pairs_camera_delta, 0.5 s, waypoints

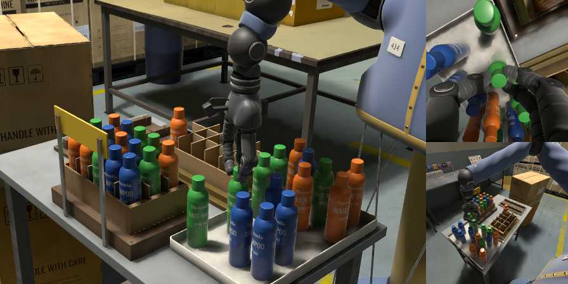R 57 58 1220, -3 91 41, -25 -40 88, 17, tips 0 -20 177, 15 20 178, -15 19 178. Base. Camera 706, 3 -91 -40

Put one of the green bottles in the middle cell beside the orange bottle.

position x=+0 y=-37 z=-16 grip=-16 thumb thumb_x=+0 thumb_y=+10 thumb_z=-4 index index_x=+0 index_y=-7 index_z=-3 middle middle_x=+0 middle_y=-7 middle_z=-3 | base forward=+0 left=+0 turn_left=+0.0
